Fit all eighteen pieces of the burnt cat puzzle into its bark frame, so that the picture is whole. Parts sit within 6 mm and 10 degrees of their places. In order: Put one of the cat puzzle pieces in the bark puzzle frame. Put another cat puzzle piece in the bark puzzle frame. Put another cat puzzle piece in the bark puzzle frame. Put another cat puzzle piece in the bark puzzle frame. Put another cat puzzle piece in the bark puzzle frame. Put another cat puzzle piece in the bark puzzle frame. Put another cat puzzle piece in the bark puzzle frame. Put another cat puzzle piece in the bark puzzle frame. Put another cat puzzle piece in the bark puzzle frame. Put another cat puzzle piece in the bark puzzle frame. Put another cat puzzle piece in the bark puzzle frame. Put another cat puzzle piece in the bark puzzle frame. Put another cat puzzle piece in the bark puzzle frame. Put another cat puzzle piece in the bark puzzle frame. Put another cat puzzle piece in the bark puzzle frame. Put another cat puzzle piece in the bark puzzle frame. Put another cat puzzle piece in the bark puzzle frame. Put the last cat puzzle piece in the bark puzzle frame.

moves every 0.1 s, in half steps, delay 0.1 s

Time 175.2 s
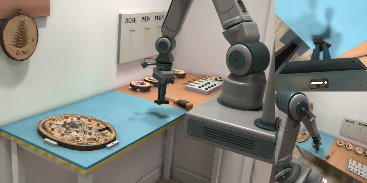C518 R534619609500600501465499594010e566480593

R424500417500518500500
R423500418500518500500
R423502418500520500500
R421500417500518500500
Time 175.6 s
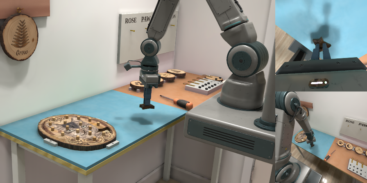C518 R519619592500600501478499598010e554481582

R424500417500518500500
R424500417498518501500
R423502418498520501500
R423508418500520500500
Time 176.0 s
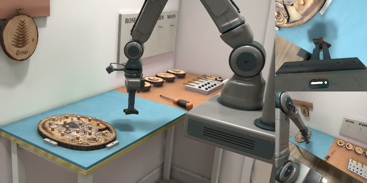C518 R503619576500600501491499600010e545484570

R424516420500520500500
R433526428500518500500
R444534442501518502500
R463532460501516502500
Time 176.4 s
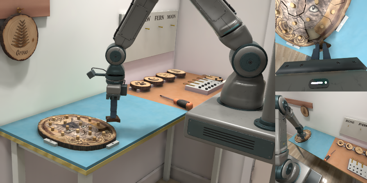C518 R487622560500600500505500600010e535490560

R480524478498512501500
R492512493498508501500
hold
R499500498
